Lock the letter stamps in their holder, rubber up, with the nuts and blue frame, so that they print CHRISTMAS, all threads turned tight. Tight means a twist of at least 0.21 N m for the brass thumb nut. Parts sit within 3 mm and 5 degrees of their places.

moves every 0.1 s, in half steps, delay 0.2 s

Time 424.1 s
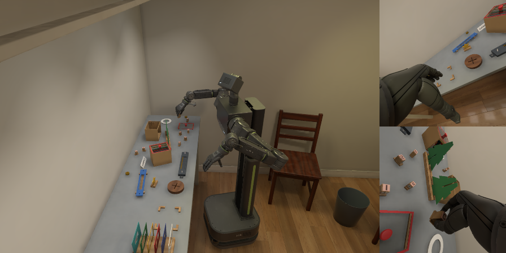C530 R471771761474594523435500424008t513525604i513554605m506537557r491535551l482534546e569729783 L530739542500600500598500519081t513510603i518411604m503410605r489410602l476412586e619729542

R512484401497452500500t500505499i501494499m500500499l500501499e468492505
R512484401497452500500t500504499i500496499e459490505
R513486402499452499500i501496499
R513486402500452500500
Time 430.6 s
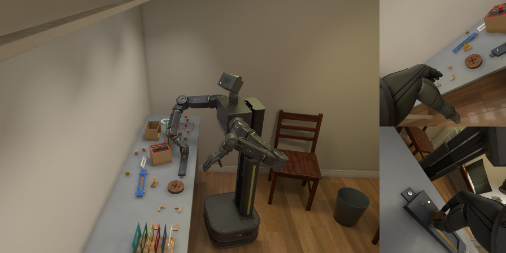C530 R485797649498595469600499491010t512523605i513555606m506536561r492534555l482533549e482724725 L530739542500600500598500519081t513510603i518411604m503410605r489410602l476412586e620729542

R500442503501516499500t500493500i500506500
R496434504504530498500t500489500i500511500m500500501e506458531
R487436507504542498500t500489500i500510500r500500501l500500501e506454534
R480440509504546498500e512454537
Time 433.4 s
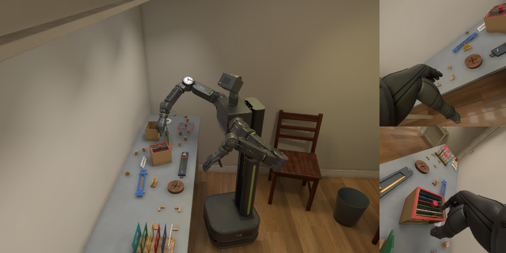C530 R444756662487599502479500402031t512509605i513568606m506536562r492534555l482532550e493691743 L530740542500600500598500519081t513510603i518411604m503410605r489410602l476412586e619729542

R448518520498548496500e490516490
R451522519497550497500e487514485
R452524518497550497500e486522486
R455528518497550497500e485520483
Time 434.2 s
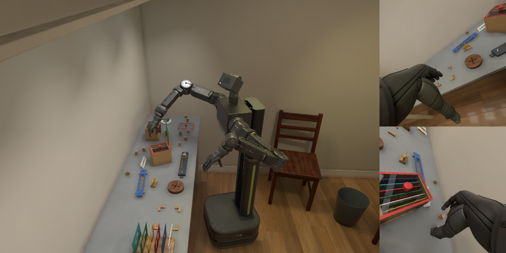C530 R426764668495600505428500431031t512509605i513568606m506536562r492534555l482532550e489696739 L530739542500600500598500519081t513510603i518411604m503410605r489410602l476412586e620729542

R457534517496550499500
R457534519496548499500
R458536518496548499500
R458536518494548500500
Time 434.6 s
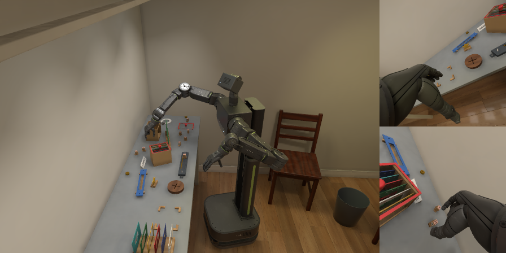C530 R418769671498600504411500454031t512509605i513568606m506536562r492534555l482532550e486700735 L530739542500600500598500519081t513510603i518411604m503410605r489410602l476412586e620729542

R459540516494550500500
R458542518496548502500
R455558518497540500500e483542451
R455570518497528500500e483550448
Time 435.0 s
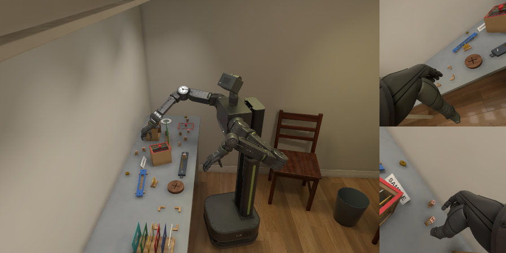C530 R411776673500600501402500481031t512509605i513568606m506536562r492534555l482532550e484705729 L530739542500600500598500519081t513510603i518411604m503410605r489410602l476412586e620729542

R465570514
R480560509
R494538506
R500520503
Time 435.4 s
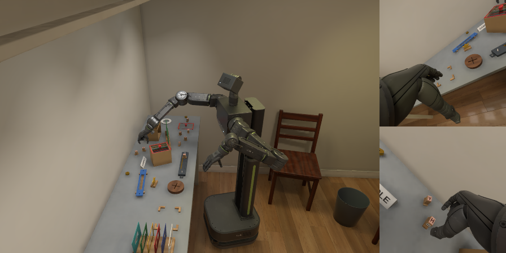C530 R404787675501600500400501497031t512509605i513568606m506536562r492534555l482532550e481712721 L530740542500600500598500519081t513510603i518411604m503410605r489410602l476412586e620729542

hold
hold
hold
R499516504500502500500t500501500i500497500
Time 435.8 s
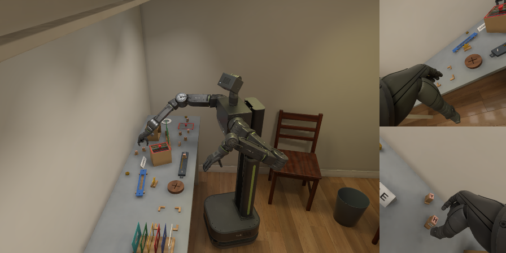C530 R403791675500600500400500497031t512509605i513568606m506536562r492534555l482532550e481716720 L530740542500600500598500519081t513510603i518411604m503410605r489410602l476412586e620729542

R497532506t500507500i500492500
R499544504t500510500i500488500
R500544503t500511500i500489500e498544487
R500534503t500508499
R500522503t500506499
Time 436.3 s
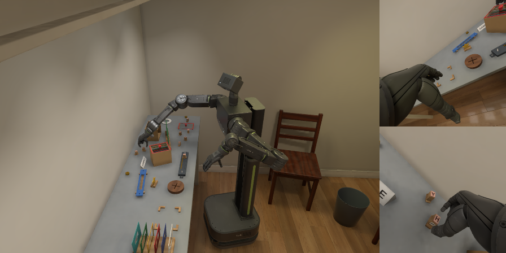C530 R403795676501600500400501497022t512515605i513561606m506536562r492534555l482532550e481719718 L530740542500600500598500519081t513510603i518411604m503410605r489410602l476412586e620729542

R500510503500500503500i500496499
Rt501508498i501491497m500500499r500500498l500501498
R504500501t500499500i500499500m499500500r500499500l500501500
Rt501504499i501495499
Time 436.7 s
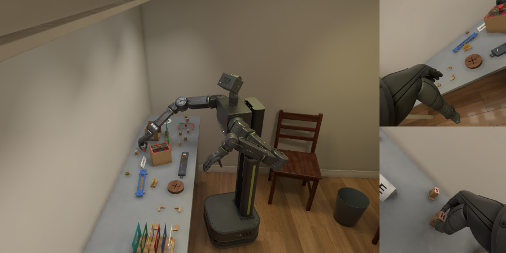C530 R402800676500600500400500497010t512523604i513554605m506536562r492534555l482532550e481723717 L530740542500600500598500519081t513510603i518411604m503410605r489410602l476412586e620729542

R503498503t501510497i502490497m500500498r499500498l500500498
Rt501513497i502488496
R500488503t501510497i501490497m500500497
R501472501t501509498m500500497r500500498l501500498
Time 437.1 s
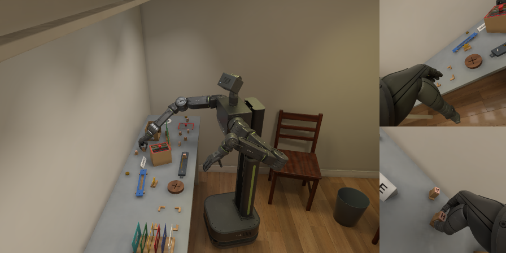C530 R403800676500600500400500497008t513524604i513552605m505536561r492534555l482533550e481723718 L530740542500600500598500519081t513510603i518411604m503410605r489410602l476412586e620729542

R504444501500502500500t501508498i501492498r500500498
R510416498t500507498m500500497r500500498l501500498
R522394494500502500500t500506499i501493498r500500498l500500498
R539384488500502500500t501505499i501494498m500500497r500501498e506424534
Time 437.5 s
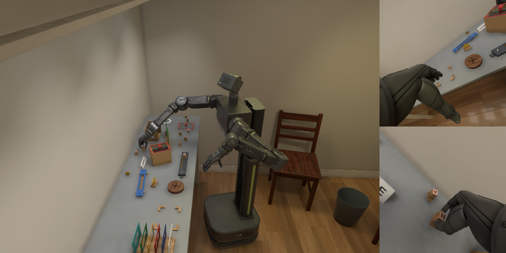C530 R403796676499600500400499498008t513524604i513552605m505537558r491534552l482533547e481721719 L530740542500600500598500519081t513510603i518411604m503410605r489410602l476412586e620729542

R558384480500504500500t501504499i501496499m500501499l500501499e514416535
R574390474i500497499
R587400470500504497500t500504499m500500501r500501500l500500501
R597408465500504497500m500500502r500500501
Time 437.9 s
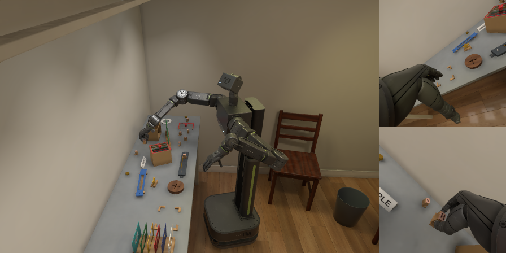C530 R408778674499600500400499499009t513523604i513552605m505537555r492534549l482534545e482709725 L530740542500600500598500519081t513510603i518411604m503410605r489410602l476412586e620729542

R602416462t500505499i501495499
R607424461501504499500i501494499e519440509
R612436458500504500500t500506499m500500499r500501499e517444502
R619450454l500500499e514448491
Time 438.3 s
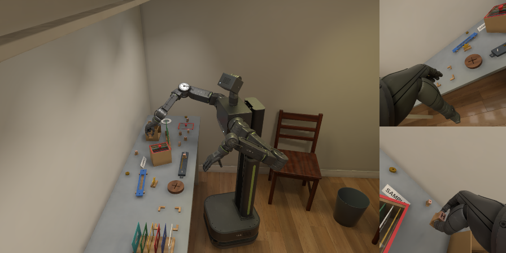C530 R422762668499600500400499502009t513523604i513553605m505537556r492535550l482534545e486698730 L530740542500600500598500519081t513510603i518411604m503410605r489410602l476412586e620729542

R623474452500504497500t500504500i500496499e514444477
R625500453500504497500t500503500i500497499m500500501r500500501l501500500e508452460
R622526453t500502499m500500502r500499502l501500502e504454443
R618550458501504499500i500498499m500500503e498466432
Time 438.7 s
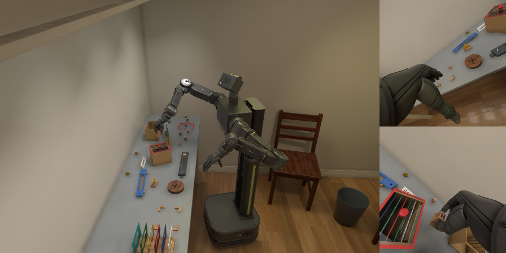C530 R441753661498600500400498504009t512523604i513552606m505537555r492535549l482534545e488689730 L530740542500600500598500519081t513510603i518411604m503410605r489410602l476412586e620729542

R612566458501504499500t500502500r500499502l500500502e497470414
R608574462501504499500i500499500m500500502r500500502e494486405
R604580464500504497500t501505499i501495499e495492393
R601584464500504497500m500499500r500500499e492512390
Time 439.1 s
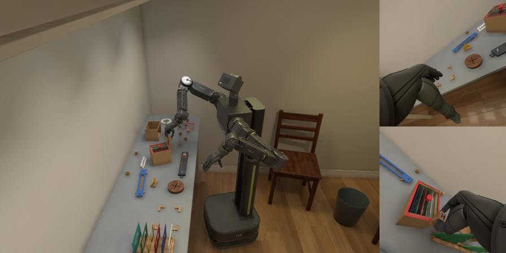C530 R461760653499600500400499506010t512523604i513553605m506537558r492534551l482534547e489682719 L530740542500600500598500519081t513510603i518411604m503410605r489410602l476412586e620729542

R591586468499504499500m500500499r500500499l500500499e489532396
R576588473500504500500t500503499i500496499
R556582482i500497500m500500501r500500501l501500500
R534568491t500502500
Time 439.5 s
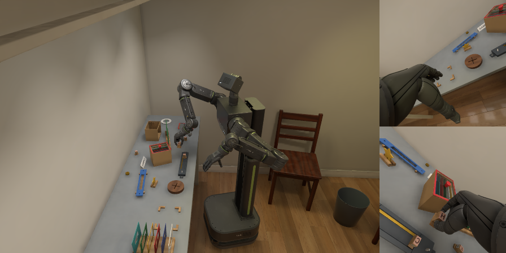C530 R475772647499600501400499508009t513524604i513553605m506537559r492534552l482534547e487683702 L530740542500600500598500519081t513510603i518411604m503410605r489410602l476412586e620729542

R517548497l500500501
Ri500497499m500500501r500500501
R503510503i500498499l500499501
Rm500500501r500500501
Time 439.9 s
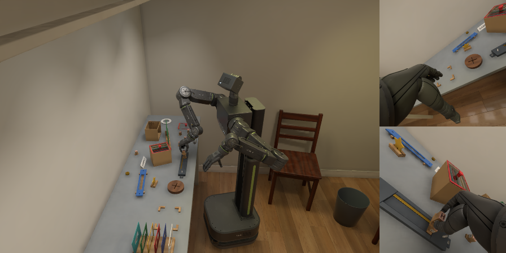C530 R484786644499600501400499509009t513523605i513553606m506536559r492534553l482534547e485692692 L530740542500600500598500519081t513510603i518411604m503410605r489410602l476412586e619729542

Rl500500501
Rt500502500
R500500503m500500501r500500501
R499508504497500500500
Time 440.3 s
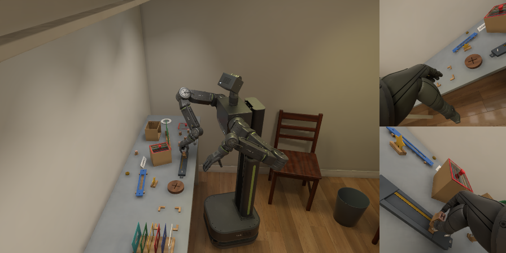C530 R484787644499600501400499509009t513523605i513553606m506536560r492534554l482533548e485693692 L530740542500600500598500519081t513510603i518411604m503410605r489410602l476412586e620729542

R499520504496498502500
R499534504e496524490
R500544503
R502540504
